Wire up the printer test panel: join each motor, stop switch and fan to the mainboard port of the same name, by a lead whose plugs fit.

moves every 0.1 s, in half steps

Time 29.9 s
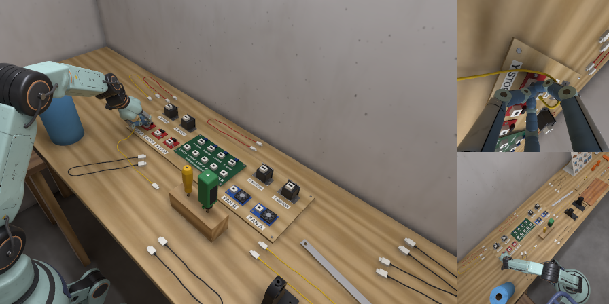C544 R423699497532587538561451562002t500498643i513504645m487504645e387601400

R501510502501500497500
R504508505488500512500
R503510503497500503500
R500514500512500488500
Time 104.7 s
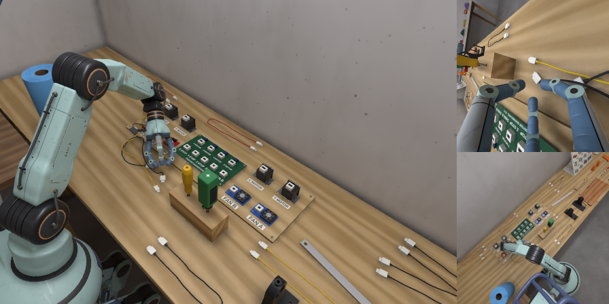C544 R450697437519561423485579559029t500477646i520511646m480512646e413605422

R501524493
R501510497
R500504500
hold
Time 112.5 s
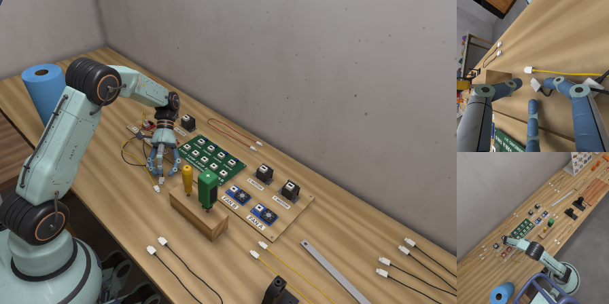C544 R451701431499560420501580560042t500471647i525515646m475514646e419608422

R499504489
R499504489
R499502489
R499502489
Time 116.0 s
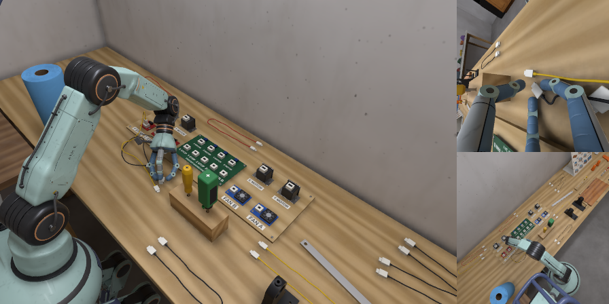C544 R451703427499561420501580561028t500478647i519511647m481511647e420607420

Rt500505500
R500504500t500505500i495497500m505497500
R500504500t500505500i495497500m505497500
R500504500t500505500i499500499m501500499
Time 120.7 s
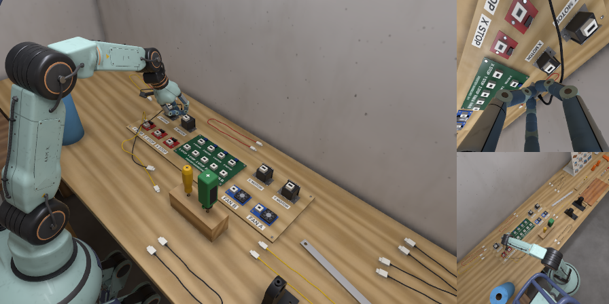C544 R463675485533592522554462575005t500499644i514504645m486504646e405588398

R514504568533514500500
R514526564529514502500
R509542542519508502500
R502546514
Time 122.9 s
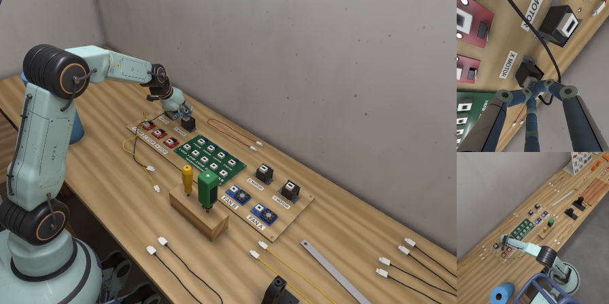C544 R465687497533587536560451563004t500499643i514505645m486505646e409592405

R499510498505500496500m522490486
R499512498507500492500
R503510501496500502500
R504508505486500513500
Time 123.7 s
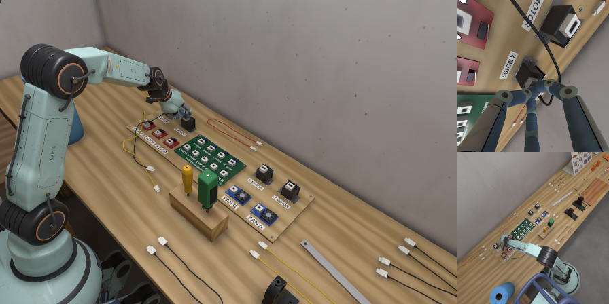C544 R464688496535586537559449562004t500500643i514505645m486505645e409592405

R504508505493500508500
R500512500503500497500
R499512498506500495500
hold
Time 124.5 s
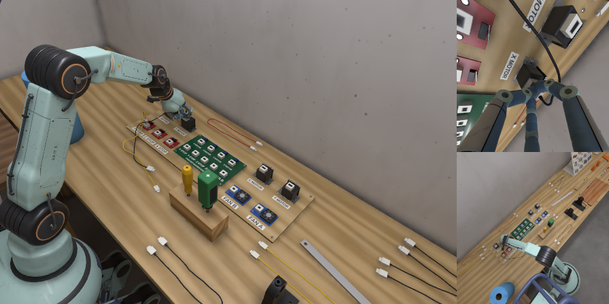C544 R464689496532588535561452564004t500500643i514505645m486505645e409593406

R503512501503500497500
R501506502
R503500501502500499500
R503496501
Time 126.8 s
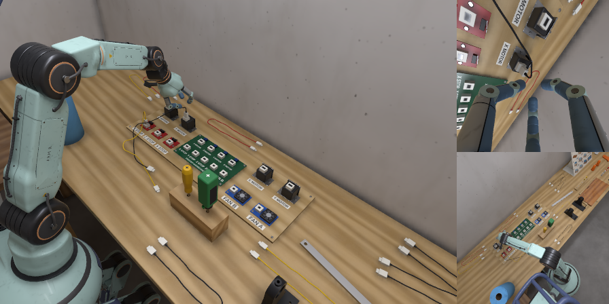C544 R465672497534587536560450563030t500478647i520512646m480511647e406589400

Ri499499500
hold
B499500500
B490500500
B475500499
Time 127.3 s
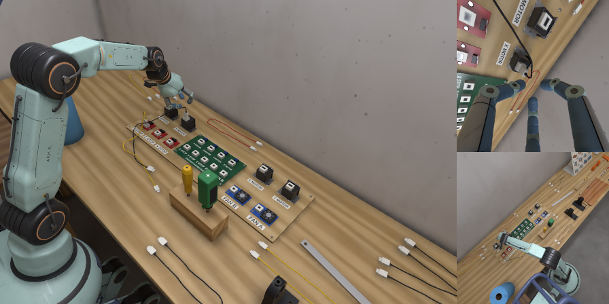C544 R464672496534587536560450563029t500478647i520512646m480511647e405589399

B460501499
B451501499
B452501499
B462500499
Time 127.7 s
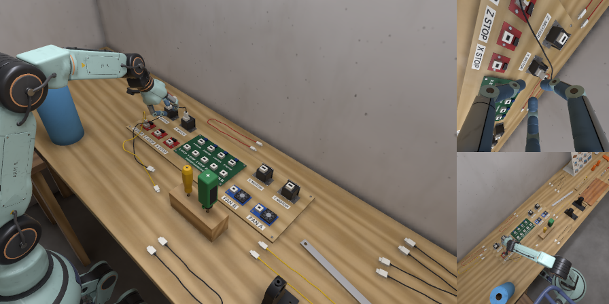C544 R451671481534586537560450562029t500477647i520512646m480511647e392589386

B477500499
hold
hold
hold
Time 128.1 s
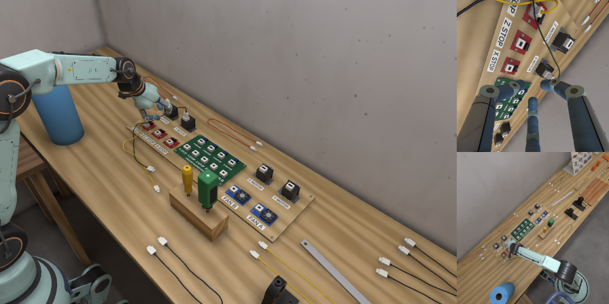C544 R447672477534587536560450562029t500477647i520512646m480511647e388589381

hold
hold
hold
hold
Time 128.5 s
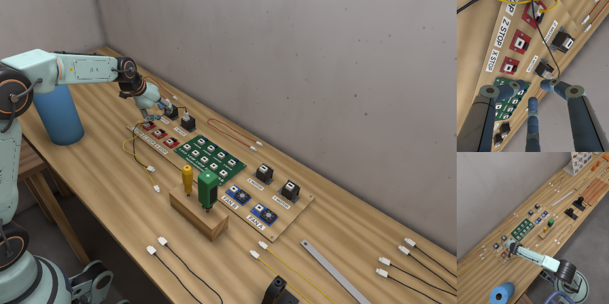C544 R447672478534587536560450562029t500477647i520512646m480511647e388589381

R494506487497496499500
R486512475492492497500
R486514474483484492500
R487514477477478489500
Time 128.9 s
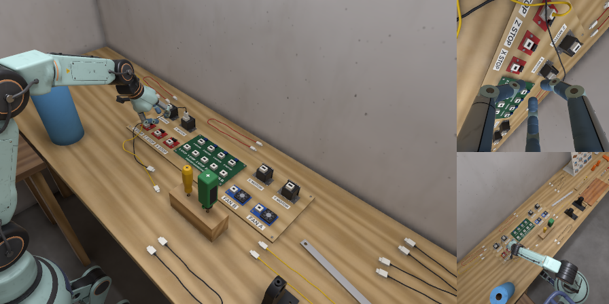C544 R445674474535588533554452569029t500477647i520512646m480511647e387588380

R488514479474476488500
R488512479473474490500
R488510479472474491500
R488512479472474491500
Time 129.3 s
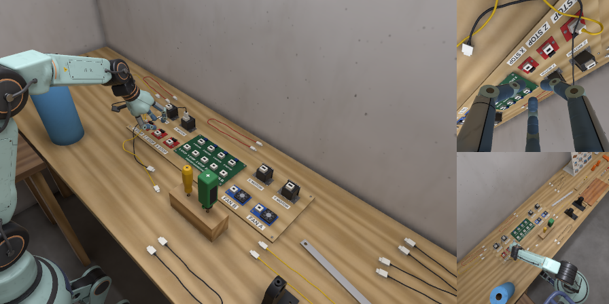C544 R443676469536590523536464586029t500477647i520512646m480511647e386588380

R489512481473474490500
R488512479473476490500
R486512480473476490500
R486512480472474491500
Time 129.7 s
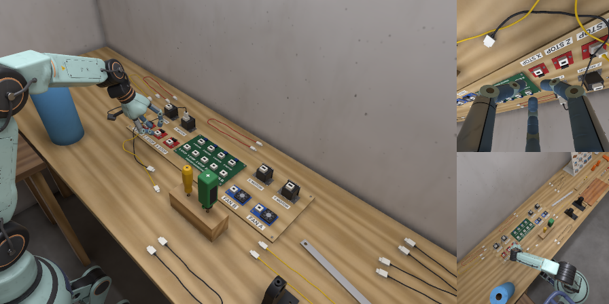C544 R440679464540591512516480597029t500477647i520512646m480511647e386588381

R488512479472474493500
R489512481472476493500
R489512481472476493500
R487512482471474494500
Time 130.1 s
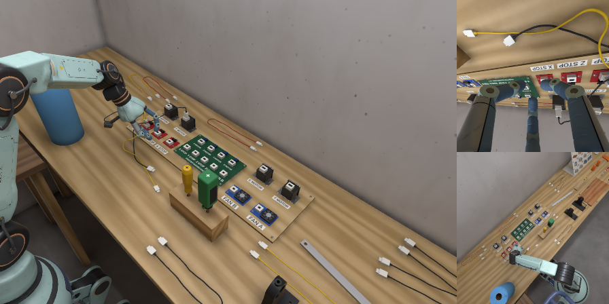C544 R438681459544590501497500600029t500477647i520512646m480511647e385589383

R489512481471474494500
R489512481471476494500
R489512481471476494500
R489512481471476494500
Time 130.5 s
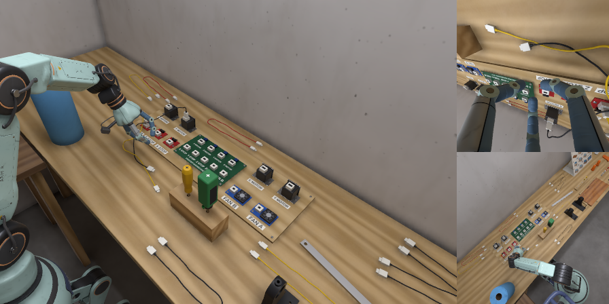C544 R436684455549587491478522595029t500477647i520512646m480511647e384590385

R489512481471478494500
R489514481471478494500
R490516483470478496500
R490514483470478496500
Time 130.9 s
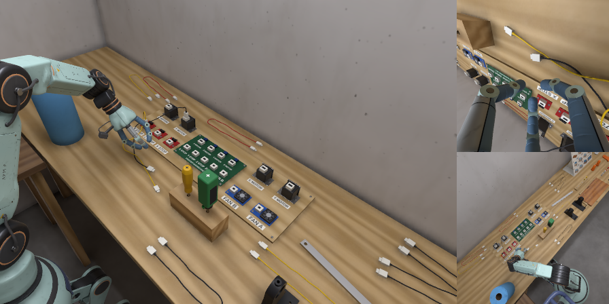C544 R433687450555581481464543583029t500477647i520512646m480511647e384591389

R492514484469478495500
R492518484469478495500
R491520486468478497500
R494518487468480497500
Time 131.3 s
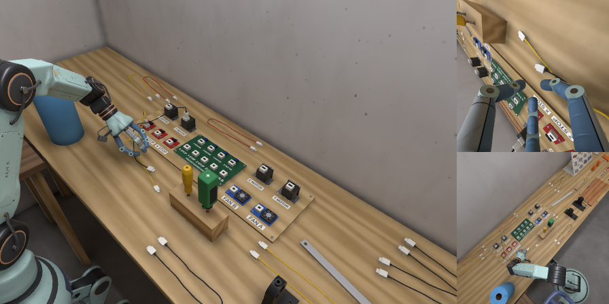C544 R432690447561574473453562563029t500477647i520512646m480511647e383593393

R497520488467480495500
R497522488467480495500
R498522490468482497500
R500524491470484496500
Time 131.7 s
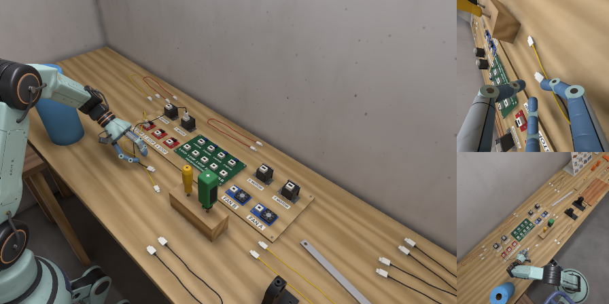C544 R432694444568565465448576539029t500477647i520512646m480511647e383597399

R504532494479490497500
R506536495490496498500
R505526497
R504512498
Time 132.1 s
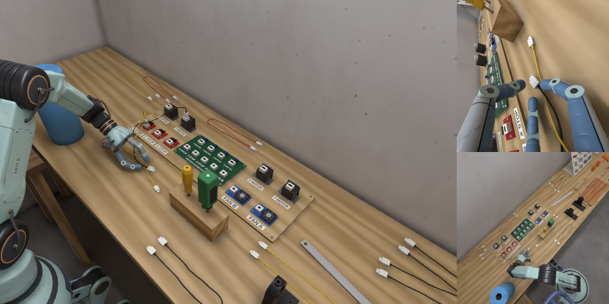C544 R433700443571560462447580528029t500477647i520512646m480511647e383601405

hold
hold
hold
R502500499t500493500i505503500m495503500
R505502497
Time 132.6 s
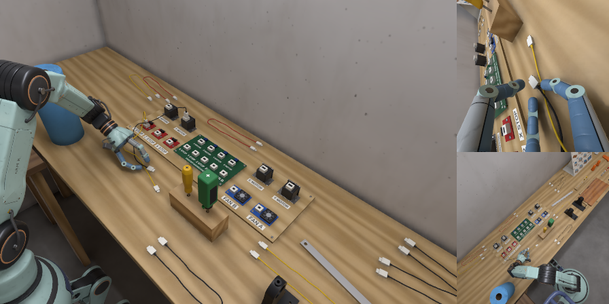C544 R433701442571560462447580529034t500474647i521513646m479512647e383601405

R508504494m495503500
R510504493t500498500
R511502495
R509504496i501500500
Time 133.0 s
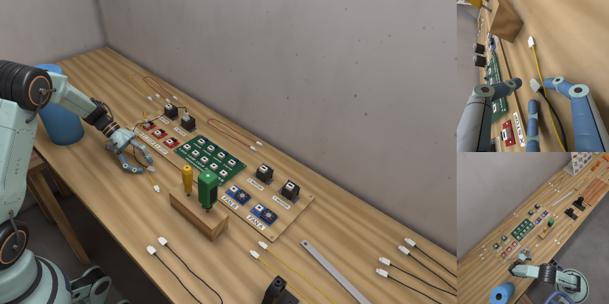C544 R435701441571560462447580529042t500471647i525514647m475515647e384601404

R509504496500502500500
R508504494
R510502493
R511502495
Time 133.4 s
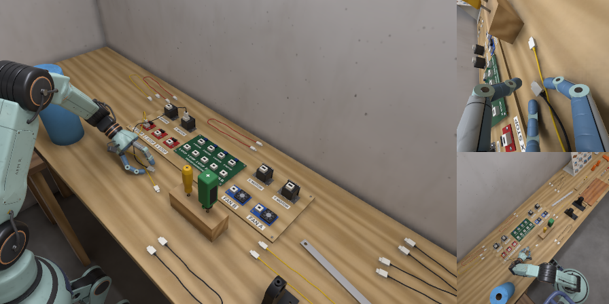C544 R437702440570560462448580529042t500471647i525514647m475515647e385602404

R511504495
R509504496
R500500500
hold
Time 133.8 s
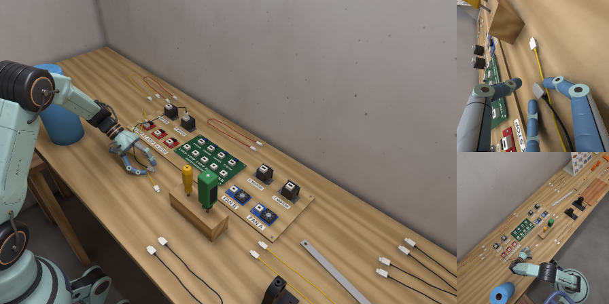C544 R438702440570560462448580529042t500471647i525514646m475514646e386602404

Ri500501500
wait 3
Rt500498500i502502500m498502500
R500496500t500494500i506505500m495503500
R502492499i507506500m494503500
R504490498i505503500m496502500
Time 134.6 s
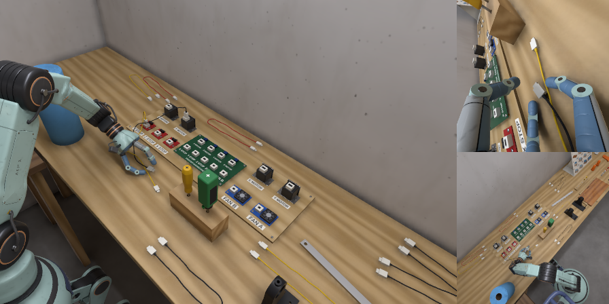C544 R438702440570560462448580529051t500466647i529517646m471517646e386601404

R504490498500502500500t500499500i501500500
R503492497
R502500499
R502508499
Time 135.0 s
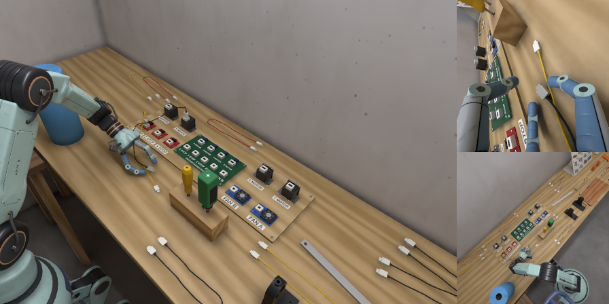C544 R439700439570560461448580530054t500465647i530518646m470517646e386601403

R500512500
R500512500
R500510500
R500498500
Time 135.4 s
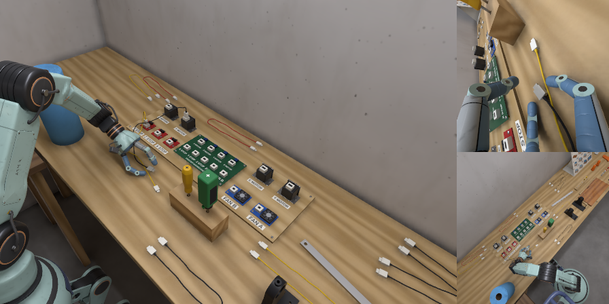C544 R439702439570560461448580530052t500465647i530515646m470516646e386602404

Ri500503501
hold
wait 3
Rt500507500i494497500m506497500
R496498502t500512500i490494500m510495500
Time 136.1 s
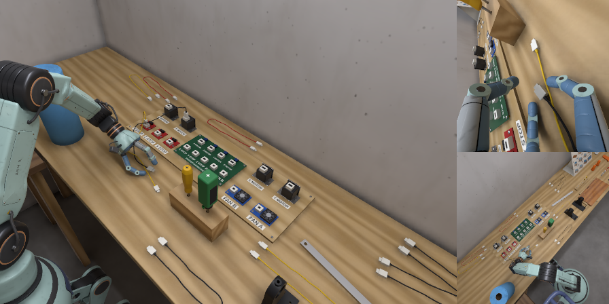C544 R439702439570560461448580530052t500466647i529517647m470517646e386601404

R493498503501500502500t500512500i489494500m510494500
R491496504t500513500i489494500m510494500
R489496505t500511500i490494500m510494500
R490498507t500506500i495497500m506497500
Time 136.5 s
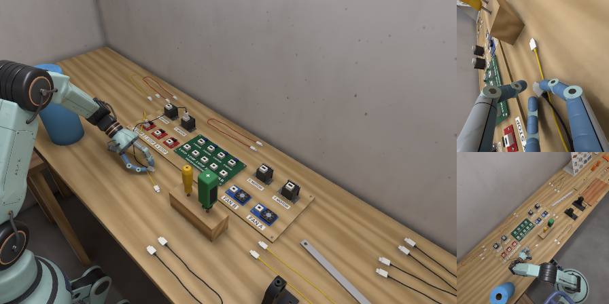C544 R437701440569561461447580530022t500482647i517510647m482510647e385601404

R490502507t500504500i495497500m505497500
R492504506t500503498i496498498m503498498
R492502506t500509496i489493494m510494495
R489502505t500501500i499499500m501499500
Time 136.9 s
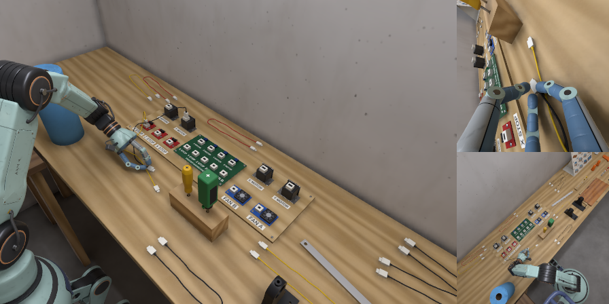C544 R435701441569561461447580530009t500488645i511506645m488506645e385602405

R491506504t500498501
R495510503
R499510503t500498501
R498510501i501501500
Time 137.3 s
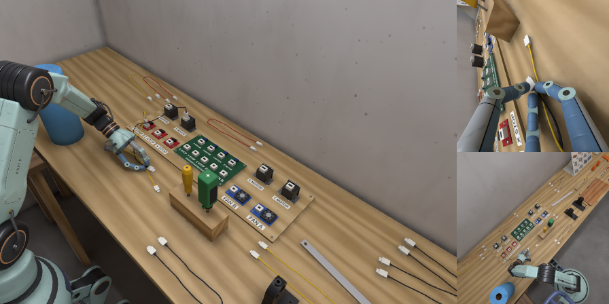C544 R434703442570561461447580530011t500486646i511506647m488507646e384603406

R496510502
R498510501
R500500500
Ri501503501m500503501
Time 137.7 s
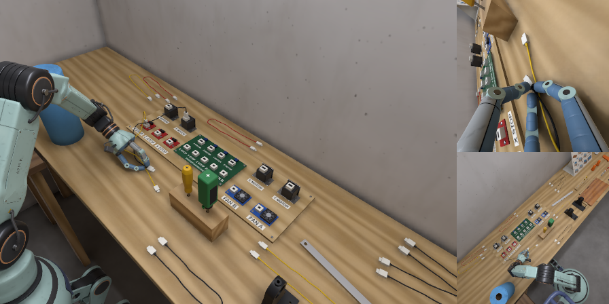C544 R433704442570561461447580530010t500486647i511505646m488505646e384603407

Ri501503501
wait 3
R500500500t500496500i505504501m497503500
R502498499498498501500t500491500i511507501m491507500
R502496499i512508501m489508500
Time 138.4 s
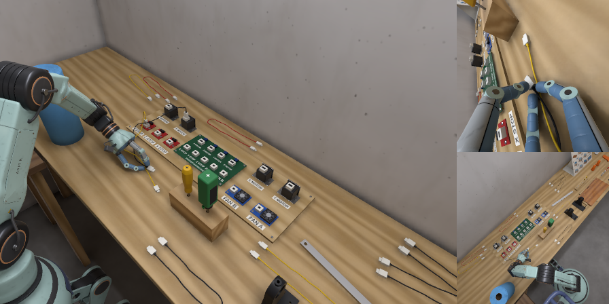C544 R433704442570561461447580529017t500483647i514508646m486508646e384603406

Ri511508501m489507501
R502498499i509507501m492506501
R502498499499500498500
R507500497
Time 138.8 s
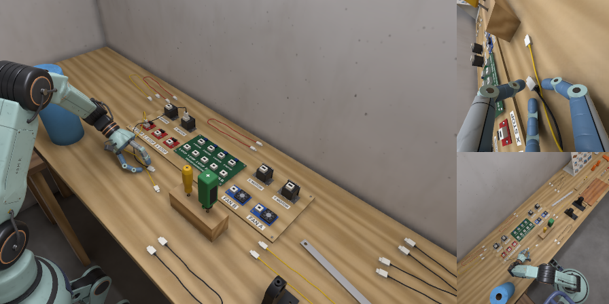C544 R434703442570560461447580529034t500477647i523513646m477513646e384602406

R511502495i503504501m498503501
R516502492i501503502
R515502491i500502502m500502502
R515504491i499502502m501501502
